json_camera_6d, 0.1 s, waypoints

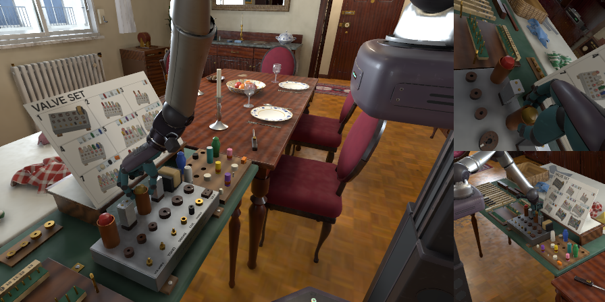R -226 107 673, -2 88 47, -96 12 -26, 29, tips 16 25 124, 23 69 125, 5 69 125, -10 42 57, -22 41 52. Base. Camera 558, 2 -87 -49
{"arm": {"position": [-0.226, 0.107, 0.673], "rotation": [0.285, 0.458, -0.842, -0.958, 0.117, -0.261], "gripper": 0.029, "thumb": [0.016, 0.025, 0.124], "index": [0.023, 0.069, 0.125], "middle": [0.005, 0.069, 0.125], "ring": [-0.010, 0.042, 0.057], "little": [-0.022, 0.041, 0.052]}, "base": [0.000, 0.000, 0.000]}

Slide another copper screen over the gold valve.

{"arm": {"position": [-0.225, 0.118, 0.680], "rotation": [0.277, 0.469, -0.839, -0.961, 0.116, -0.252], "gripper": 0.014, "thumb": [0.019, 0.060, 0.111], "index": [0.021, 0.048, 0.119], "middle": [0.005, 0.054, 0.119], "ring": [-0.010, 0.042, 0.057], "little": [-0.022, 0.042, 0.051]}, "base": [0.000, 0.000, -0.001]}
